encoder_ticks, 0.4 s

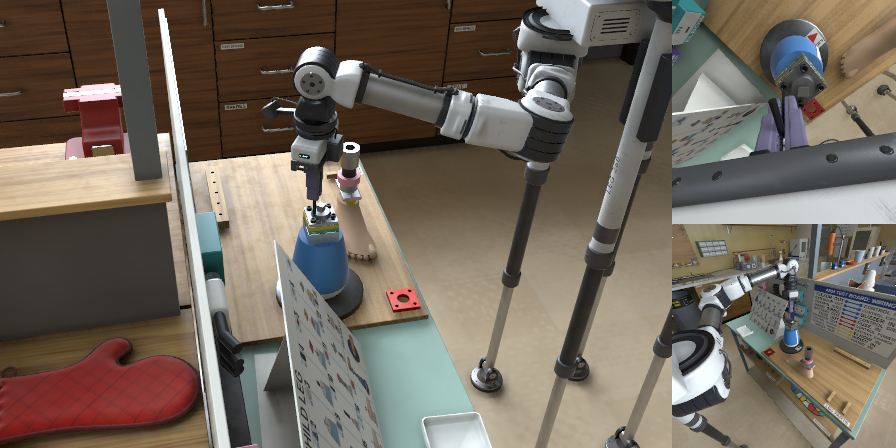R joints -66 100 79 86 -100 -101 8, 754 207 1071, 0 -1 -100, -50 -87 0, 4. Torso joints 667. Base. Camera 989 1281 1865, -20 -76 -62, -97 23 3
1295,3185,2945,3031,913,896,2135,4,667,0,0,2048

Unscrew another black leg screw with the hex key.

1295,3185,2952,3032,910,903,2761,0,667,0,0,2048
